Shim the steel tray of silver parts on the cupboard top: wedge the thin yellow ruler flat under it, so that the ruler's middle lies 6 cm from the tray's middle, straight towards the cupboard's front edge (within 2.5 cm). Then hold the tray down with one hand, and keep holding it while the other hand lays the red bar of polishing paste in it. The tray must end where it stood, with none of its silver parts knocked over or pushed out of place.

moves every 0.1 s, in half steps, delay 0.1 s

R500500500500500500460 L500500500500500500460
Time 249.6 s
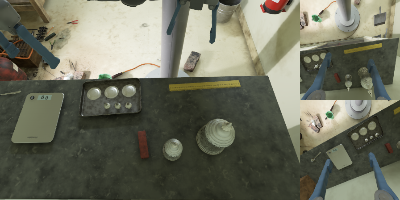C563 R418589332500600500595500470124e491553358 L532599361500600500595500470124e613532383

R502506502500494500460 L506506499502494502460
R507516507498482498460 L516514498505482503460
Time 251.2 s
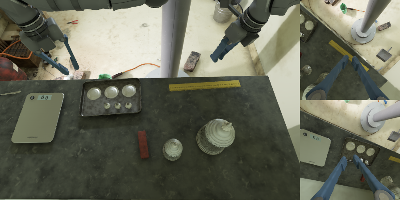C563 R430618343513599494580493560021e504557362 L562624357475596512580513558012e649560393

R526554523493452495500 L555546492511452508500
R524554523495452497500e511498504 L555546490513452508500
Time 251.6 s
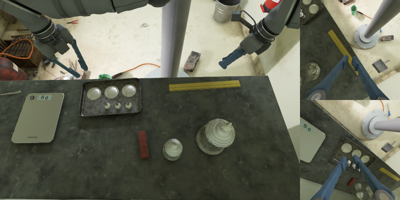C563 R435627347517598495560494580021e506557362 L571631356467594511560512579012e658567400

R526552523493450495500 L555548492511452508500
R526552523493450495500 L555546492511452508500
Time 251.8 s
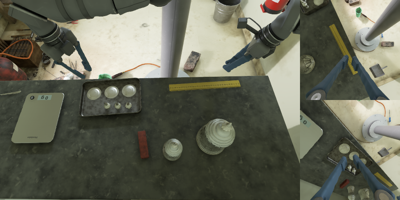C563 R437631349519598496548495588021e507557362 L576635355464593509548510587012e662571404

R524554523495450495500 L555546490512452510500
R524554523495450497500 L555546490511452508500
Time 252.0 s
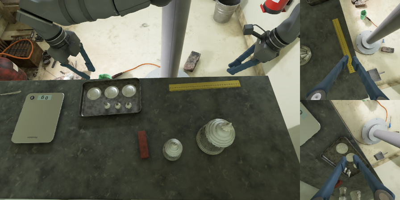C563 R439636351521598497534496594021e507557362 L580639354460591507535508593012e666574408

R524552523495452497500 L555544490511452508500
R524548523493452497500 L551542491511450508500
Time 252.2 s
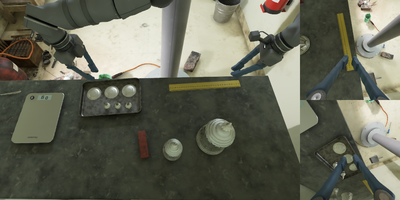C563 R441640353522598499520497598021e507558362 L585643353457590504522506597012e669577413

R519540519495454495500 L543536492509454509500
R514532514495458497500 L534528495509458509500
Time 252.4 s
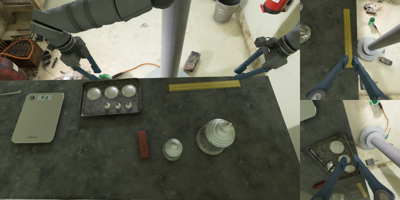C563 R443644355523597500507498600021e508559362 L589646353454589501508503600012e671579417

R509522509497470496500 L522518497507470505500
R505512505498482498500
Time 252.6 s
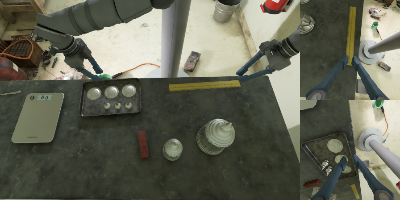C563 R443646355524597501498499600021e507559362 L591648352453588499499501600012e672580418

R502504502
L502502498500498500500
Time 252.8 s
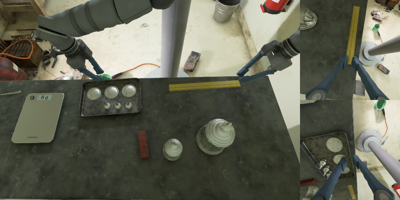C563 R444647356525597502493500600021e507559362 L592649352452588497494500600012e673581420

hold
L500500500
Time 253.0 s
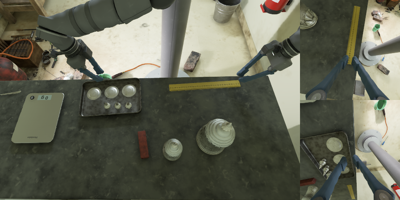C563 R444647356525597502492500600021e507559362 L592649352452588497494500600012e673581420

R500504500 L500504500
R500520502 L500518502
R501540504 L500536502
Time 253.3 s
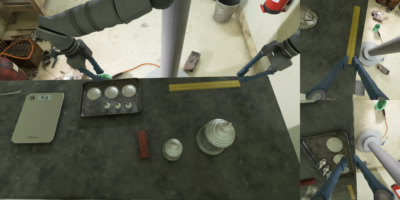C563 R444647356525597502493500600021e507559362 L592649352452588497494500600012e673581420

R501550504 L500548502
R501552504500500500478 L500548500
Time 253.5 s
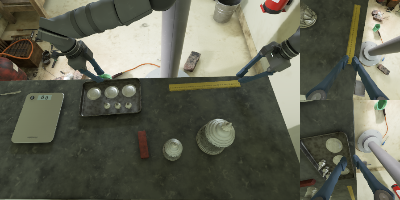C563 R444650356525597502493500600021e507563362 L592652352452588497494500600012e672583420

R500542502 L500540500
R500530502 L498528500
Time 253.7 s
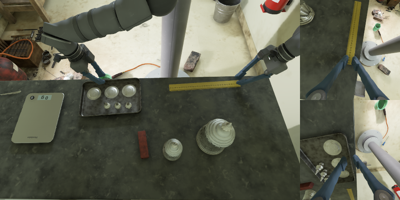C563 R444654356525597502492500600021e507565361 L592655352452588497494500600012e672584420

R500518500 L486516502500502500500
L470508500
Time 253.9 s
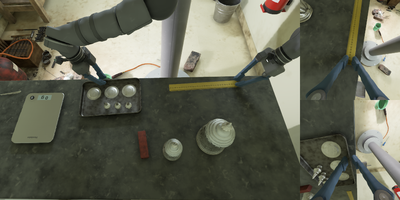C563 R444657356525597502492500600002e507567361 L592658352452588497494500600012e672585420

L444508502500504500500
L421508501500504500500
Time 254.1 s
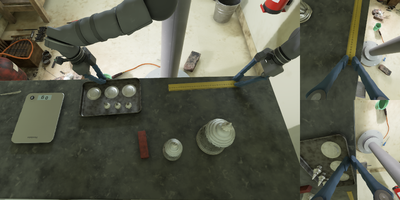C563 R444657356525597502492500600002e507567361 L590658352452588497495500600012e671585419

L404508504500504500500
R500506500 L397508503500504500500
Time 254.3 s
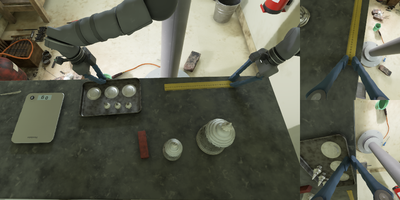C563 R444657356525597502493500600002e507567361 L585658352452588498496500600012e670586416

R500504500502500500500 L408508503502504500500
R500500500506500501500 L428508504502504502500
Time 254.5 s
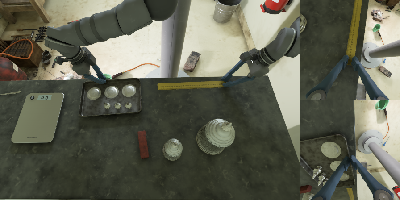C563 R444657356525597502493500600002e507567361 L575658352453588498497501600012e664587409

R500494498510500501500 L454508503
R500488498512500502500
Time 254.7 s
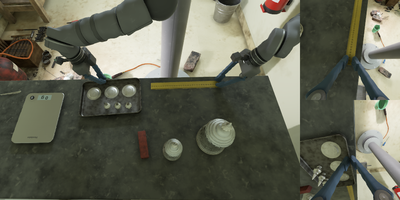C563 R444657356525597504492498600002e507568361 L569658352452588499498500600012e662588406

R500484498510500501500
R500484498508500501500 L496508503
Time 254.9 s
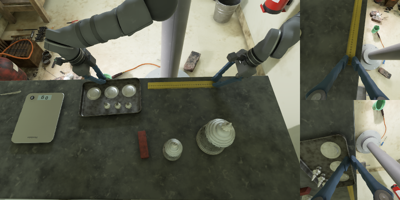C563 R444656356524597506492495600002e507568361 L568658352452588499498500600012e662588406

R500488498
L498508502500500500500
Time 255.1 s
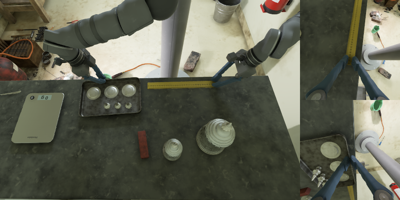C563 R444655356524597509493493599002e507567361 L567658352452588499498500600012e662588406

hold
hold
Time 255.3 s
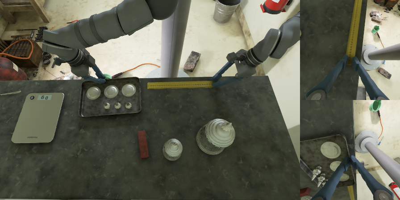C563 R444654356524597510492492599002e507567361 L567658352452588499498500600012e662588406

R500498500502500500500 L494508503
R500494500 L480508503
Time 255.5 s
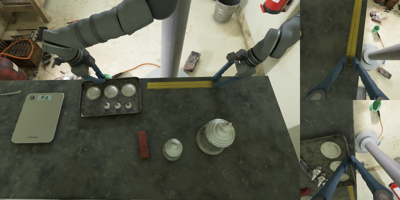C563 R444654356524597510492492599002e507567361 L567658352452588499498500600012e662588406

R500492498504500501500 L460508502
L436508501
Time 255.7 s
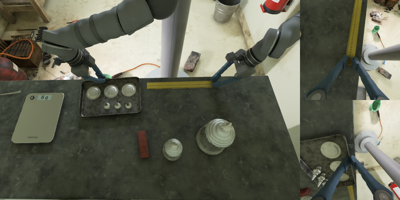C563 R444654356524596511492490599002e507566361 L565658352452588499498500600012e661589405

R500496498504500499500 L413508502e450508451
R500498500502500500500 L395508501
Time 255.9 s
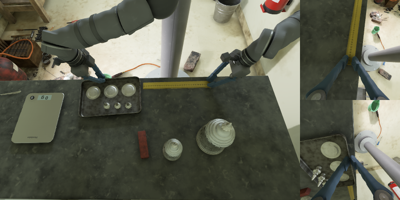C563 R444653356524596512492489599002e507566361 L559658352452588499498500600012e657589401

L385508501
L379508501
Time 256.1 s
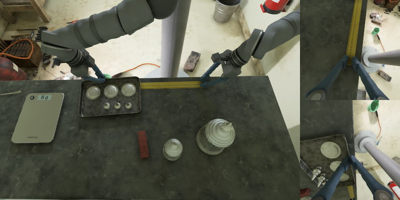C563 R444653356524596513492489599002e507566361 L550658352452588499499500600012e651590396

L377508502
L375508500
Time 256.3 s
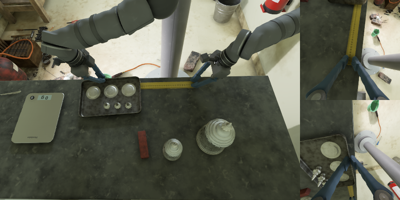C563 R444653356524596513492489599002e507566361 L542658352452588499499500600012e648590393

L375508500
L375508500
